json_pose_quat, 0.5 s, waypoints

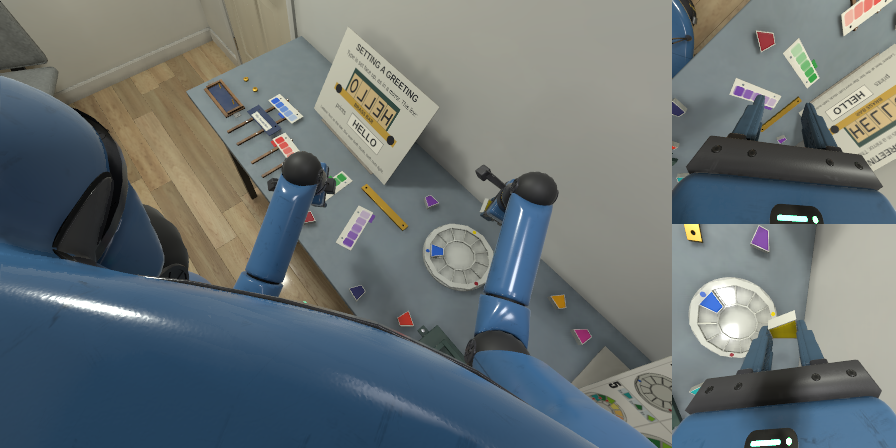R 610 -177 192, 35 3 -94, 92 -22 33, 36. L 466 239 205, 36 3 -93, 89 28 36, 53. Base. Head 25 65. Camera 86 26 936, 39 18 -91, 42 -91 0
{"right": {"position": [0.610, -0.177, 0.192], "rotation": [0.099, 0.768, 0.615, 0.146], "gripper": 0.036}, "left": {"position": [0.466, 0.239, 0.205], "rotation": [0.140, 0.589, 0.786, 0.121], "gripper": 0.053}, "base": [0.000, 0.000, 0.000], "head": [0.430, 1.131]}

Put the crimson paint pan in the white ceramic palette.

{"right": {"position": [0.610, -0.177, 0.095], "gripper": 0.026}, "left": {"position": [0.466, 0.238, 0.108]}}
